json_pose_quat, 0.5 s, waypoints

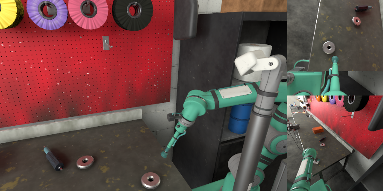R 221 335 122, 22 32 -92, 92 24 31, 40. Camera -399 651 703, 88 -31 -38, -33 -94 0
{"arm": {"position": [0.221, 0.335, 0.122], "rotation": [0.005, -0.586, -0.786, -0.198], "gripper": 0.040}}

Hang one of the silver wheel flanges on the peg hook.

{"arm": {"position": [0.205, 0.365, 0.090], "rotation": [0.017, -0.499, -0.841, -0.209]}}
